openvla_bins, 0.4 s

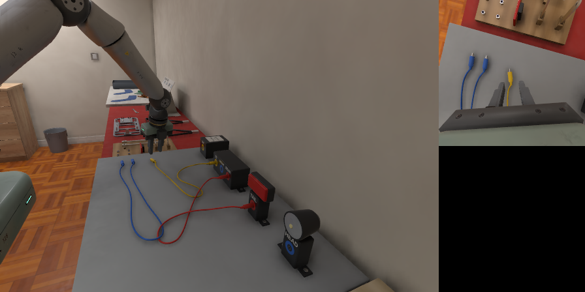R -258 14 903, -23 81 54, 73 -23 65, 30. Base. Camera 424, 4 -93 -37

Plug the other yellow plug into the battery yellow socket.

126 130 129 128 127 128 70 128 128 128
